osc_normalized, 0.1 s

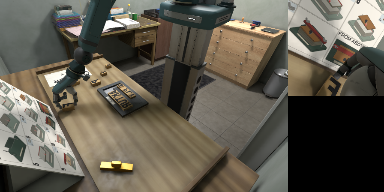R 708 -142 39, 6 12 -99, 91 -41 1, 31, tips 15 13 124, 15 74 125, 7 44 65. Camera 894 470 534, -60 -51 -62, -67 74 4

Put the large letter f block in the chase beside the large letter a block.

[0.000, 0.002, -0.001, -0.081, 0.024, 0.121, 0.67, 0.000, 0.000, 0.000, 0.000, 0.000, 0.000, 0.000, 0.000, 0.000]
